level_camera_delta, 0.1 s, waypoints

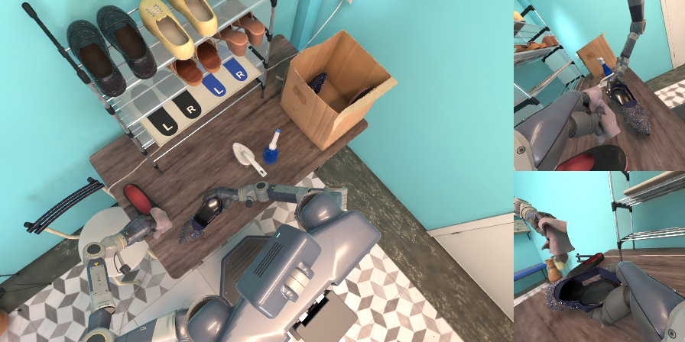R -128 1397 266, -63 55 -55, -77 -31 56, 50, tips 16 17 125, 21 82 125, 3 81 125, -13 81 121, -28 76 109. L -333 1270 150, 31 94 15, -63 32 -71, 0, tips 24 -70 111, 19 -84 126, 5 -35 119, -12 -61 122, -27 -64 110. Base. Camera 1467, 5 95 30, 100 -5 0

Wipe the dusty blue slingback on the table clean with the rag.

R498521501502500503486t503548481i500470493m501483496r500495500l500498500 L544532540488525499500t496492493i502516499m500500500r500500500 B500500501
